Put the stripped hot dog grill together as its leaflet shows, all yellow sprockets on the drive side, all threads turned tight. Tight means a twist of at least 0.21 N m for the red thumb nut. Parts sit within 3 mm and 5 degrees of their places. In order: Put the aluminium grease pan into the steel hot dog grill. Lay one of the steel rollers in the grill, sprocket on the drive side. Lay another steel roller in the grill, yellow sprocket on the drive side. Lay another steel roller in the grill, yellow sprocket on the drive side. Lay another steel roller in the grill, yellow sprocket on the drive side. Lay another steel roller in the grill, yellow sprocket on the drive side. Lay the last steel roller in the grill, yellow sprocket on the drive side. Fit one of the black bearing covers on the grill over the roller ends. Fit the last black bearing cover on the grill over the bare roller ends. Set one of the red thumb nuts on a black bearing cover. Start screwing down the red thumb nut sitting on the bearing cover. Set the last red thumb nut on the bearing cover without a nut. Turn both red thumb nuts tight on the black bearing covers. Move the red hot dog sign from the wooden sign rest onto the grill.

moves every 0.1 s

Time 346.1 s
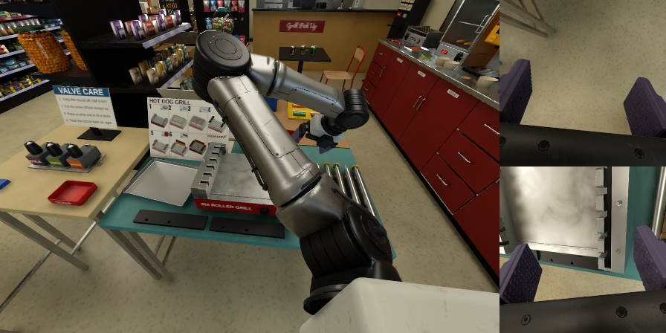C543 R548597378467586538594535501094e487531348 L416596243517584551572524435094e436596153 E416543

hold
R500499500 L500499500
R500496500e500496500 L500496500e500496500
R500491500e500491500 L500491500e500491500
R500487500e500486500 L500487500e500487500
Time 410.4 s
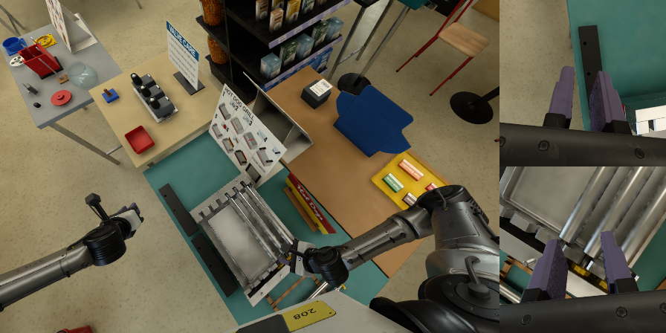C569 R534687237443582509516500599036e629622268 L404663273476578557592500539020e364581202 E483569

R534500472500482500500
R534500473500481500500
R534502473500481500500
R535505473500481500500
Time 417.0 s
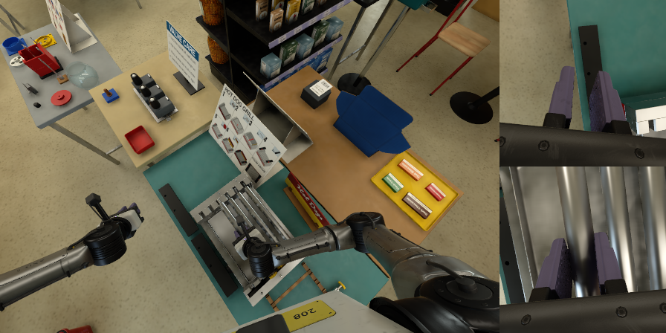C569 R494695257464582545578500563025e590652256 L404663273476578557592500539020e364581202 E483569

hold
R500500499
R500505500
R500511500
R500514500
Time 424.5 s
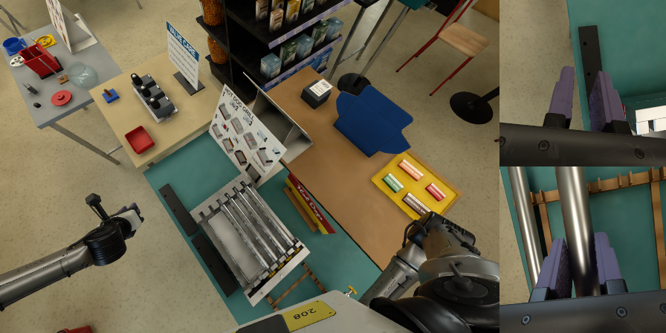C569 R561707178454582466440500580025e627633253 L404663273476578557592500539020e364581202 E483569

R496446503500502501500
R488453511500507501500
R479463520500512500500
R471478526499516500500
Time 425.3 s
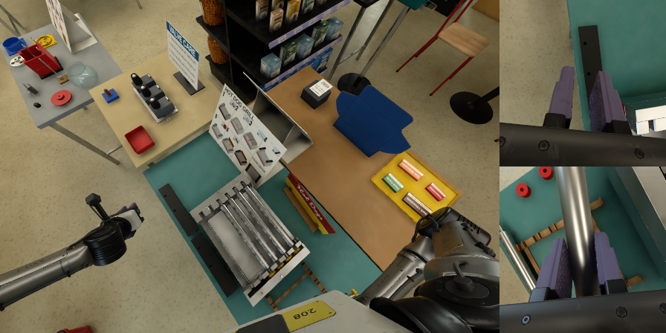C569 R544684194445582482469500595025e629630254 L404663273476578557592500539020e364581202 E483569

R467499531500519500500
R468499531500519500500
R468499531501519500500
R468499532501519500500
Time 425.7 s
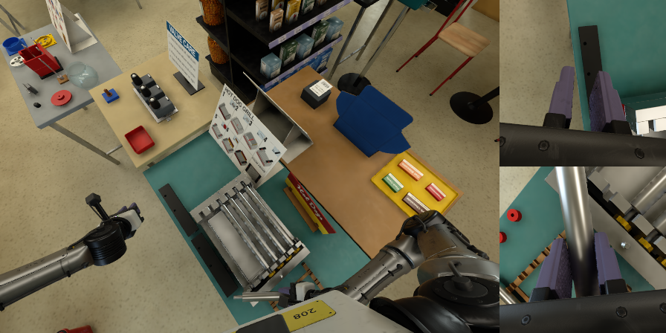C569 R528684209443582500500500600025e622637253 L404663273476578557592500539020e364581202 E483569

R468499532500519500500
R469499531500519500500
R469499531500518500500
R469499531501518500500
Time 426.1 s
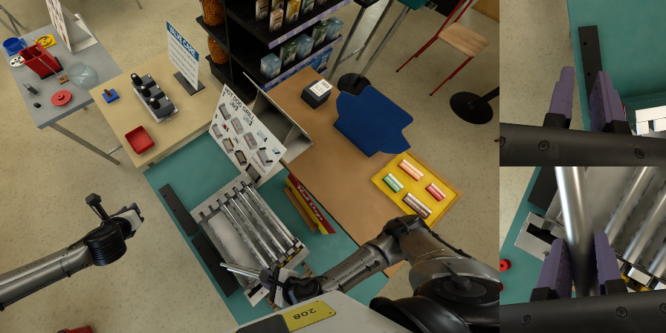C569 R516684220445582514525500597025e613644252 L404663273476578557592500539020e364581202 E483569

R468499532501519500500
R469498531500519500500
R469498530500519500500
R469498531500519500500
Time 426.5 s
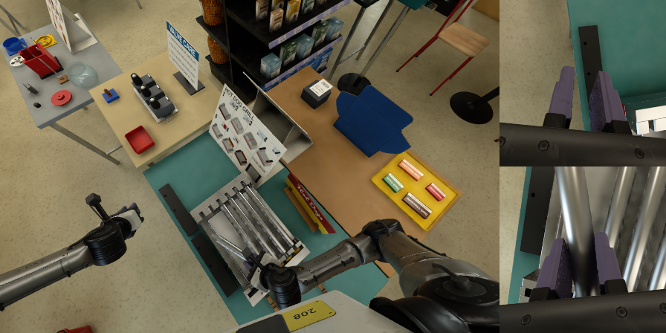C569 R501684235452582530554500584025e600651250 L404663273476578557592500539020e364581202 E483569

R469500531500519500500
R470503530501518500500
R472509528501517500500e468510491
R481522519500512500500e479507491
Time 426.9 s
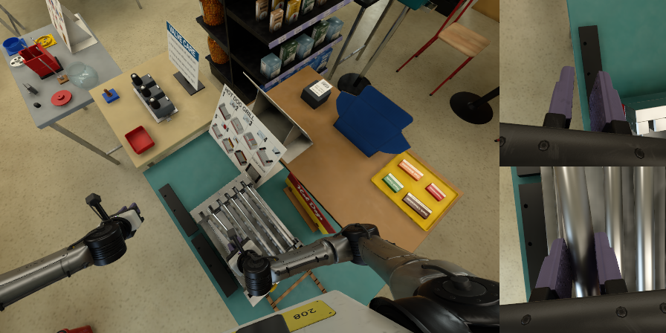C569 R488686248462582543574500567025e585656247 L404663273476578557592500539020e364581202 E483569

R491532509500506500500e491504493
R499524502
hold
hold
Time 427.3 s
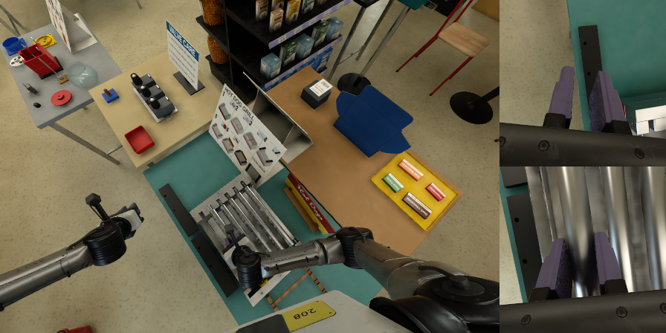C569 R486695251464582545578500563025e583657245 L404663273476578557592500539020e364581202 E483569

hold
R500500500
hold
R500502500
R500508500
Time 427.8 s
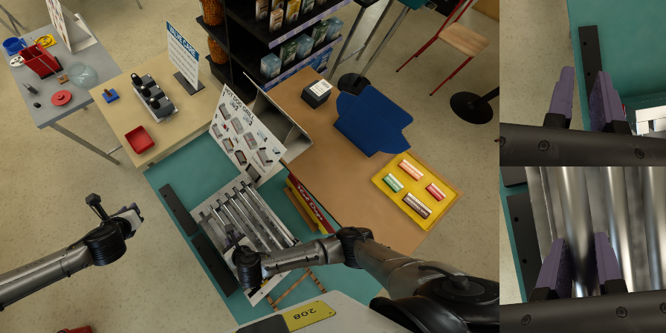C569 R486696251464582545578500563025e583657245 L404663273476578557592500539020e364581202 E483569

R500513500
R500515500
R500515499
R501516499
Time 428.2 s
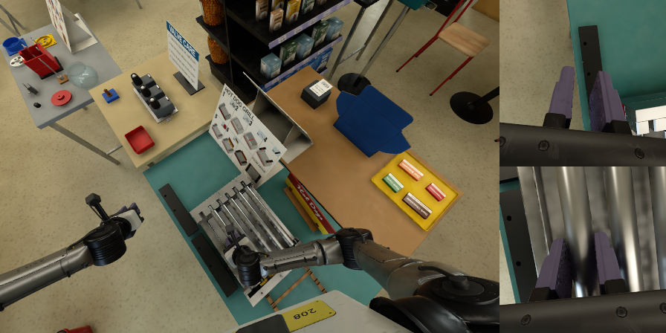C569 R486702251464582545578500563025e582657244 L404663273476578557592500539020e364581202 E483569

R501513500
hold
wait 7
R500500501500500500510
R500500501500500500507
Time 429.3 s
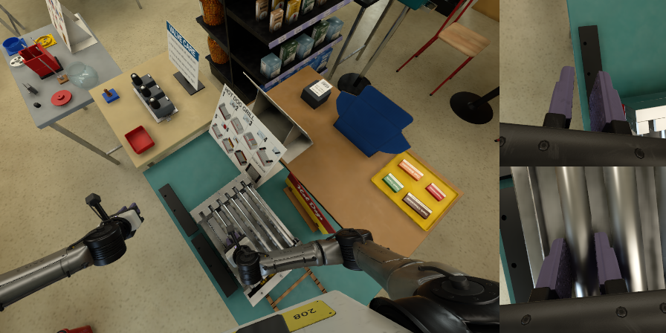C569 R486705251464582545578500563025e582657244 L404663273476578557592500539020e364581202 E483569

hold
R501500500
hold
hold
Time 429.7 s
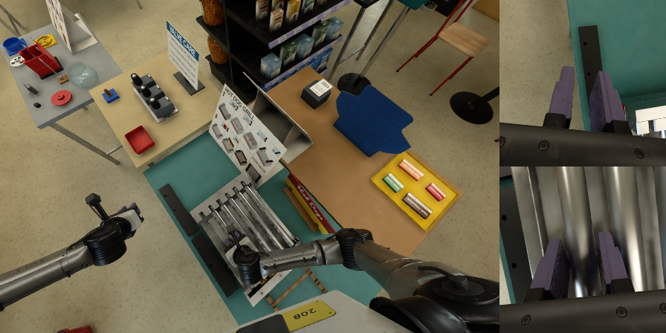C569 R486705251464582545578500563032e582657244 L404663273476578557592500539020e364581202 E483569

R500488500500499500500
R500467500500498500500
R506456496500494500504
R516461488500487500500
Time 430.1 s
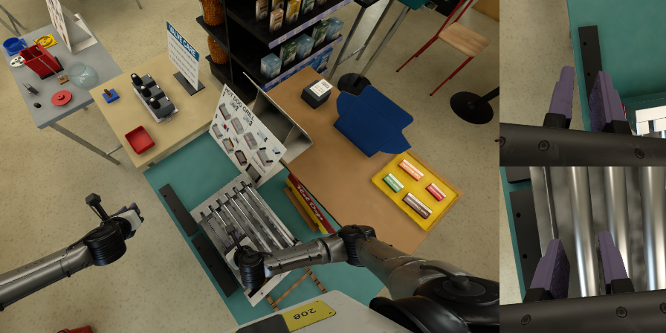C569 R487692249461582542574500568032e584656247 L404663273476578557592500539020e364581202 E483569

R529475480500483500500
R539488474500482500500
R544497470500482500500
R545501469500482500500
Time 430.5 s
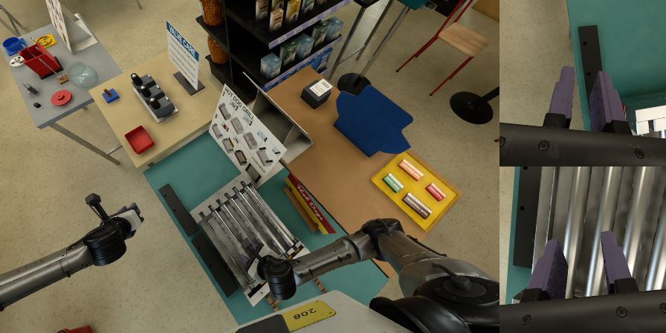C569 R501687240452582532556500583036e601650251 L404663273476578557592500539020e364581202 E483569

R546501469500483500500
R546500469500483500500
R546500469499483500500
R546501469499482500500
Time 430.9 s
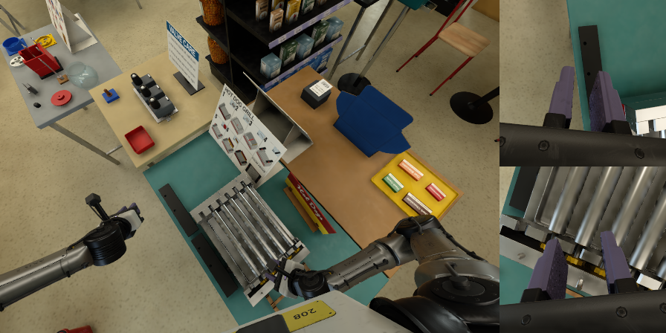C569 R524687225445582517531500595036e620639252 L404663273476578557592500539020e364581202 E483569

R546501469500482500500
R545500469500483500500
R546502468500483500500
R546505469500483500500
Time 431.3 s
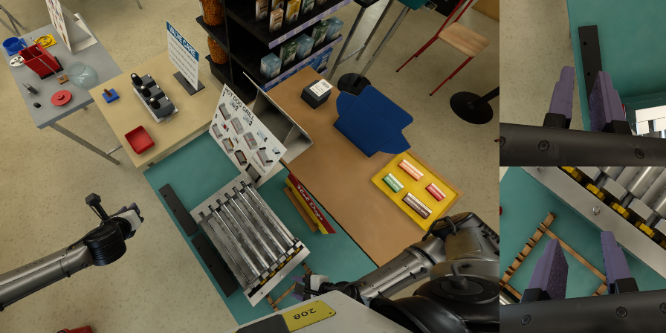C569 R543687212443582503505500600036e635626251 L404663273476578557592500539020e364581202 E483569

R546510470500482500500
R544515470499483500500
R544518470500483500500
R543519471500484500500
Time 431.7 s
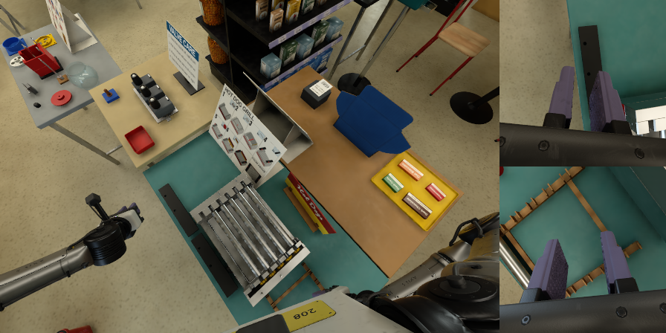C569 R562694200443582489480499598036e643616249 L404663273476578557592500539020e364581202 E483569

R544520471500484499500
R544521471500484499500
R544520471500483500500
R544520471499483500500
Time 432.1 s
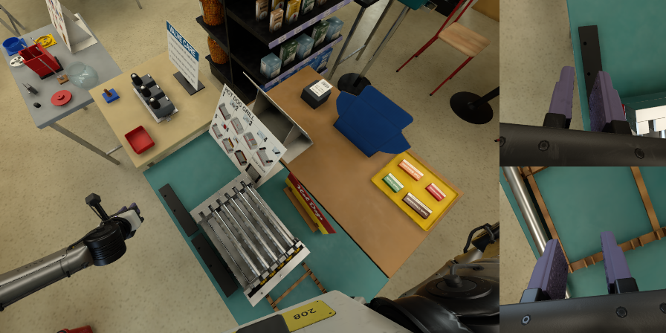C569 R579701189447582478460499592036e646612247 L404663273476578557592500539020e364581202 E483569

R544520472500484500500
R544521472500484500500
R535516477500487499500
R517507489
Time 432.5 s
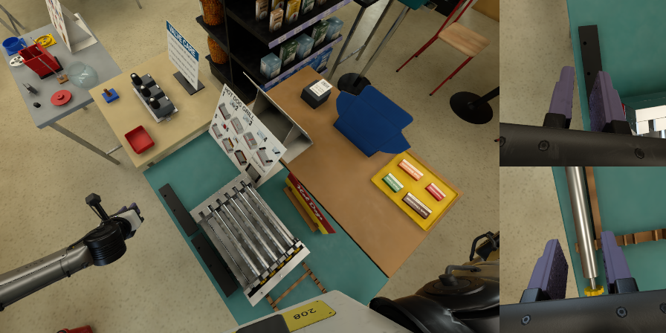C569 R596709178453582466441500581036e647613242 L404663273476579557592500539020e364581202 E483569

R504502498
hold
hold
R484511489
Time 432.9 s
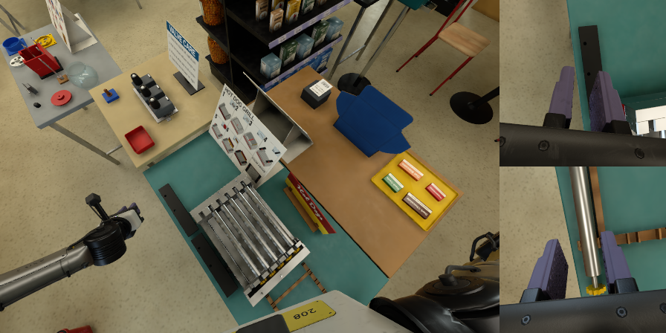C569 R597710177454582466440500580036e647613242 L404663273476578557592500539020e364581202 E483569

R468522477499499500500
R458527470
R462526472
R469525476
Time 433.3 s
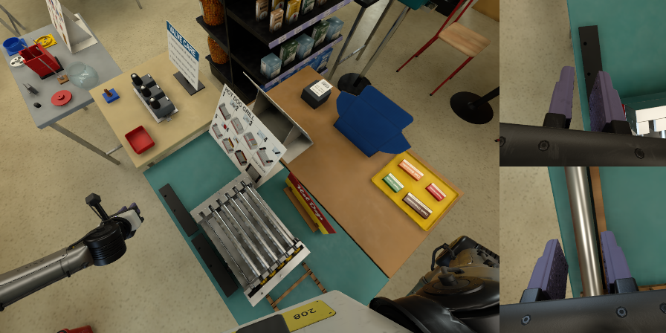C569 R583720166454582465439500580036e636630237 L404663273476578557592500539020e364581202 E483569

R475524481
R483523488
R491520493500500500464
R497513497
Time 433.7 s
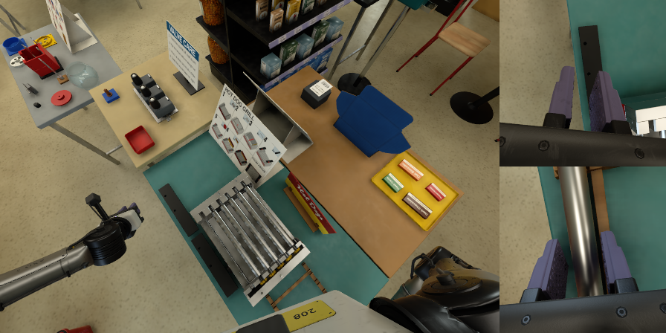C569 R575730160454582465439500580036e627639230 L404663273476578557592500539020e364581202 E483569

R499505500
hold
R500500500
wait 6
R500500499
hold
hold
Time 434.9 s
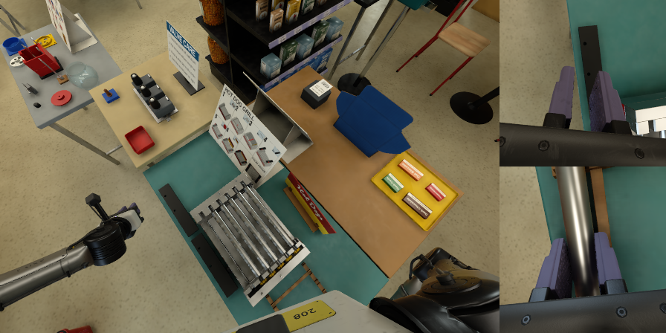C569 R574731160454582465439500580025e627639229 L404663273476578557592500539020e364581202 E483569

R500493499
R500484499
R500467500
R500452501
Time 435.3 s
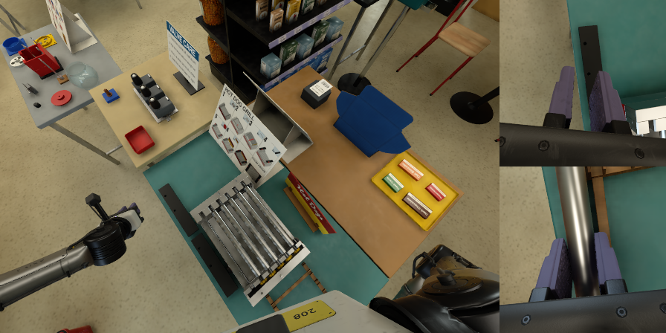C569 R574724160454582465439500580025e629637232 L404663273476578557592500539020e364581202 E483569

R501444500
R500444500
R498445500
R495446503500502500500
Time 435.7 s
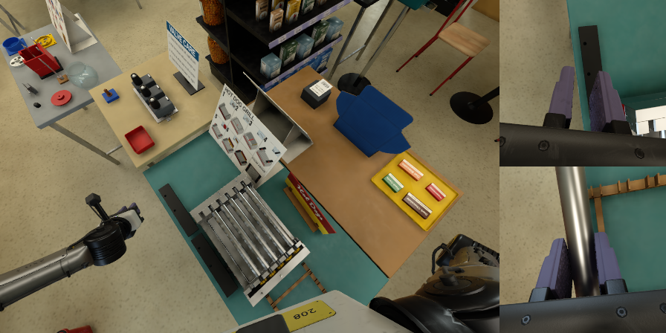C569 R574700160455582465439501579025e637628238 L404663273476578557592500539020e364581202 E483569

R486453512500506500500e511485507
R474464522500512501500e505492506
R463479530500516501500e499500503
R459491534500518500500
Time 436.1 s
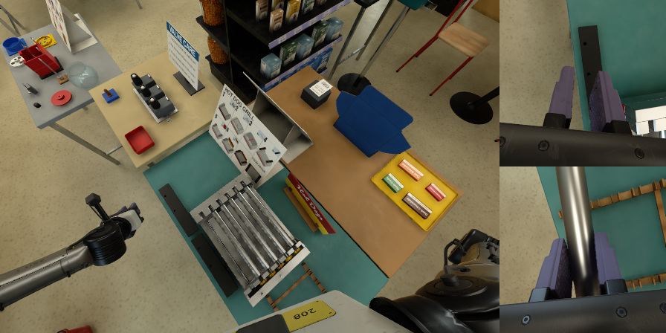C569 R565685168450582472452501588025e639624240 L404663273476578557592500539020e364581202 E483569

R457498536500519500500
R457499537500519501500
R457499537500519501500
R458499537501519500500
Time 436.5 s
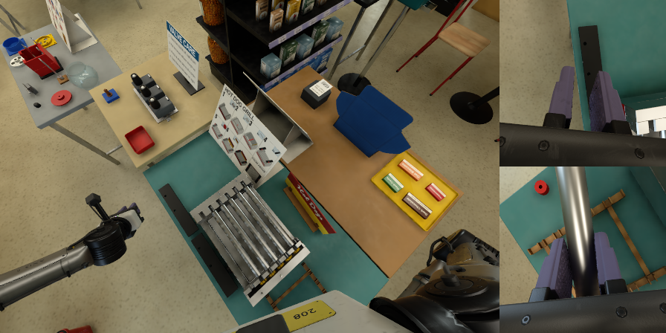C569 R546684184444582487478501598025e634630240 L404663273476578557592500539020e364581202 E483569

R458499537501520500500
R458499536500520500500
R459499536500519500500
R459499537501519500500
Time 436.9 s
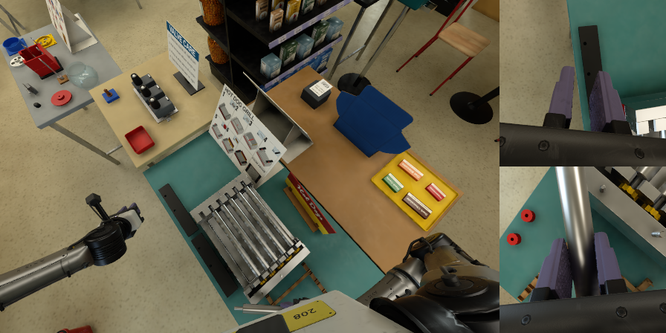C569 R528684199443582503507501600025e625639239 L404663273476578557592500539020e364581202 E483569

R459499537501519500500
R458499536500519500500
R459499536500519500500
R459498536500519501500
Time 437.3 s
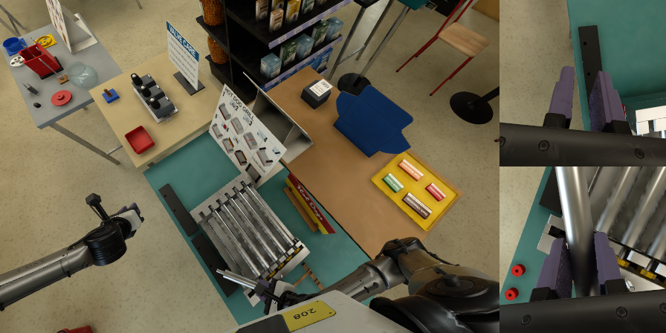C569 R511684215446582519535500594025e611649237 L404663273476578557592500539020e364581202 E483569

R460498536500519500500
R459498537501519500500
R459499537501519500500
R460500536500519500500
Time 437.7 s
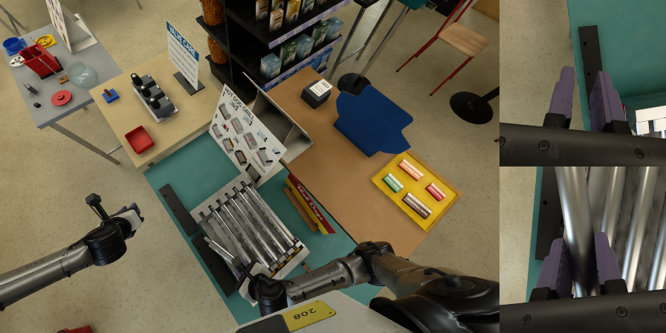C569 R493684230454582534560500580025e593656235 L404663273476578557592500539020e364581202 E483569

R461502535500519500500
R464508532500517500500
R476522521500511500500
R489532510501505500500
